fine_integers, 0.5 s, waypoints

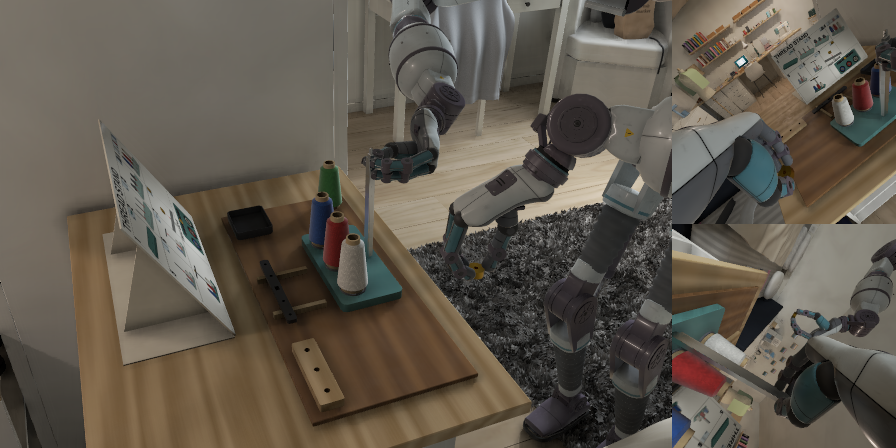R 650 -200 232, 99 -13 0, 13 99 2, 10, tips 21 43 153, 34 73 154, 10 73 155. L 689 98 202, 0 0 -100, -93 38 0, 16, tips 22 -39 153, 33 -76 154, 9 -76 154. Camera 1340 646 807, -49 -68 -54, -81 58 0
65000,-20002,23159,1161,15672,-881,957,2116,4302,15283,3360,7273,15398,970,7326,15451,68926,9801,20225,17547,-26055,-57,1636,2179,-3928,15272,3339,-7586,15381,915,-7623,15398

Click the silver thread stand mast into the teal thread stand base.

65000,-20003,22559,1157,15669,-884,0,2516,7402,13983,3072,5635,14734,800,5715,14699,68841,9769,20224,17610,-26050,50,137,2317,-4948,14989,3261,-7161,15304,874,-7098,15180
